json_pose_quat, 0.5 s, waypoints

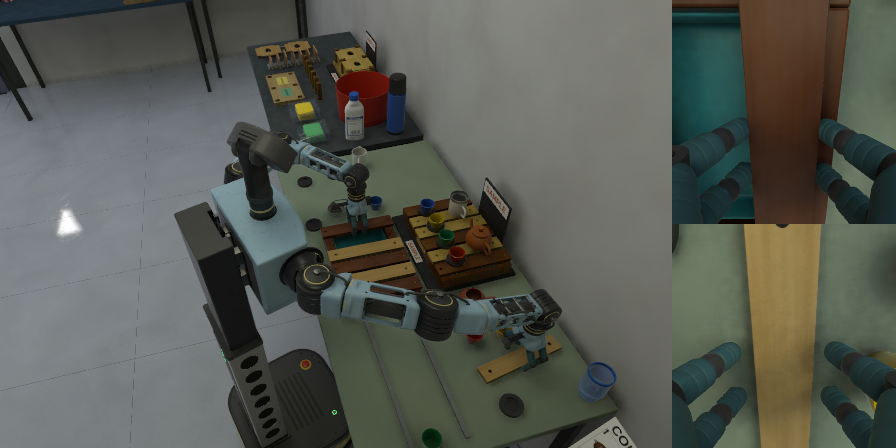R 552 -507 870, 0 0 -100, 12 99 0, 57, tips 19 -37 131, 19 36 131, -19 36 131, -19 -36 131. L 425 153 898, 0 0 -100, 31 95 0, 42, tips 19 29 130, 19 -30 131, -19 -29 131, -19 29 131. Base. Camera -203 -870 2072, 34 63 -70, 86 -51 -4
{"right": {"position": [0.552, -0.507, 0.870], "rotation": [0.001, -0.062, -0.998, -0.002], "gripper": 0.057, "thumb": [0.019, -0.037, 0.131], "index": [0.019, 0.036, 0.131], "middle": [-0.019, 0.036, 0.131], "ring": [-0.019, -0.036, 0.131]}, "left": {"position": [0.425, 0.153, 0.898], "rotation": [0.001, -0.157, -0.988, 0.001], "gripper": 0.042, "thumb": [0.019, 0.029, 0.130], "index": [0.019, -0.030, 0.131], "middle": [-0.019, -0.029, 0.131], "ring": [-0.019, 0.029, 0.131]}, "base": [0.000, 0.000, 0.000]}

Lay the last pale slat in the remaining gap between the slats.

{"right": {"position": [0.552, -0.507, 0.854], "rotation": [0.000, -0.062, -0.998, -0.003], "gripper": 0.059, "thumb": [0.019, -0.036, 0.131], "index": [0.019, 0.035, 0.131], "middle": [-0.019, 0.035, 0.131], "ring": [-0.019, -0.035, 0.131]}, "left": {"position": [0.425, 0.154, 0.898], "rotation": [-0.003, -0.153, -0.988, -0.001], "gripper": 0.028, "thumb": [0.019, 0.022, 0.129], "index": [0.019, -0.017, 0.128], "middle": [-0.019, -0.018, 0.128], "ring": [-0.019, 0.018, 0.128]}}
